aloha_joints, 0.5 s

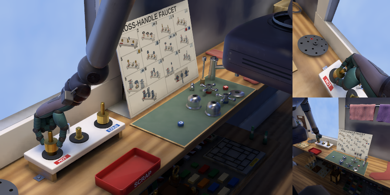R joints -42 77 -5 83 -12 -18 23, 498 382 90, -5 8 -100, 83 56 1, 18, tips 15 24 124, 15 69 125, 6 45 62, -10 43 56, -22 42 51. Torso joints 870. Base. Camera -370 872 734, 64 -61 -47, -69 -73 1
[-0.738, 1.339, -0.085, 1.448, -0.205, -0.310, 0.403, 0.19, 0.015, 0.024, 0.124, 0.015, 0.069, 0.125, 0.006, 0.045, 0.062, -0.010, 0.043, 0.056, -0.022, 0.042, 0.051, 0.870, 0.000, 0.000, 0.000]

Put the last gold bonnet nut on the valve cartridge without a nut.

[-0.738, 1.345, -0.085, 1.443, -0.204, -0.310, 0.402, 0.25, 0.013, 0.020, 0.124, 0.016, 0.074, 0.125, 0.006, 0.045, 0.065, -0.010, 0.042, 0.058, -0.022, 0.041, 0.053, 0.870, 0.000, 0.000, 0.000]
